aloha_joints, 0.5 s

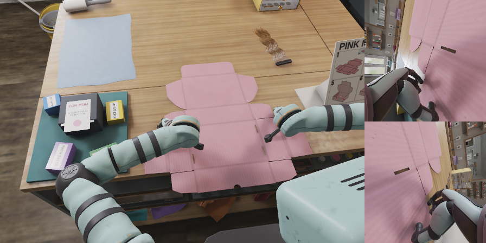R joints 83 56 -85 115 78 -111 108, 506 -215 862, -7 -47 -88, 100 1 -8, 30, tips 13 10 91, 13 69 91, 5 37 63. L joints 64 53 -62 115 77 -126 103, 504 221 862, -7 47 -88, -100 0 8, 31, tips 12 -10 91, 13 -70 91, 5 -37 63. Torso joints 211. Base. Camera 93 207 1606, 53 -8 -84, -13 -99 1
[1.124, 0.922, -1.085, 2.007, 1.337, -2.204, 1.790, 0.38, 0.012, -0.010, 0.091, 0.013, -0.070, 0.091, 0.005, -0.037, 0.063, 1.443, 0.985, -1.482, 2.002, 1.366, -1.943, 1.878, 0.37, 0.013, 0.010, 0.091, 0.013, 0.069, 0.091, 0.005, 0.037, 0.063, 0.211, 0.000, 0.000, 0.000]

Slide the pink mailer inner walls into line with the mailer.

[1.107, 0.956, -1.115, 2.127, 1.421, -2.302, 1.928, 0.36, 0.012, -0.009, 0.091, 0.013, -0.067, 0.092, 0.005, -0.037, 0.063, 1.443, 1.012, -1.513, 2.124, 1.419, -2.024, 1.999, 0.36, 0.013, 0.010, 0.091, 0.014, 0.067, 0.092, 0.005, 0.037, 0.062, 0.210, 0.000, 0.000, 0.000]
